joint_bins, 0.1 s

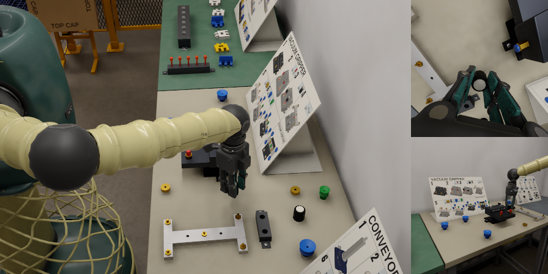R joints 122 41 48 109 -72 -65 -88, 711 -197 71, 1 0 -100, 59 81 1, 28. Torso joints 594. Camera 728 -1095 1017, -7 76 -65, 100 7 -3

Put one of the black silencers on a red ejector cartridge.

130 129 134 133 129 124 94 0 128
